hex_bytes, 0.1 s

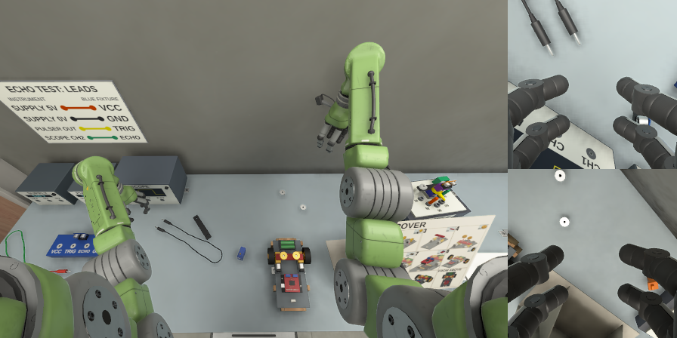R 254 465 480, 0 100 0, 68 0 74, 42, tips 19 -29 147, 18 29 147, -18 29 147, -18 -29 147. L -450 698 339, 1 100 -1, -79 1 -62, 37, tips 18 26 147, 18 -27 147, -18 -27 147, -18 26 147. Base. Head 0 52. Camera 1607, 0 79 62, 100 0 0

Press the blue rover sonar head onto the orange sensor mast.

800800800800800800AAE8008008008008008008008008008008008007358B184C800800800B55800800800800800800800800800800800800800800800800800
